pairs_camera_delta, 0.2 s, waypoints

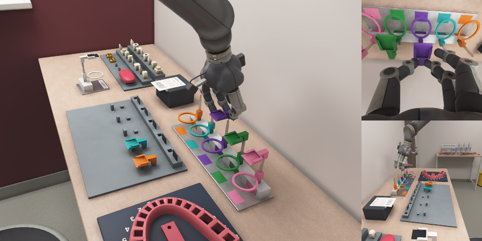R 135 -31 835, 24 68 69, -45 -55 70, 9, tips 0 -19 177, 30 38 178, 0 14 179, -30 38 178. Base. Camera 1463, 4 -83 -56

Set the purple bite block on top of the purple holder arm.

position x=-1 y=+1 z=+2 rotation rx=-0.4 ry=-0.6 rz=+0.0 grip=-9 thumb thumb_x=+0 thumb_y=+6 thumb_z=-2 index index_x=+0 index_y=+0 index_z=+0 middle middle_x=+0 middle_y=-10 middle_z=-4 ring ring_x=+0 ring_y=+0 ring_z=+0 | base forward=+0 left=+0 turn_left=+0.0
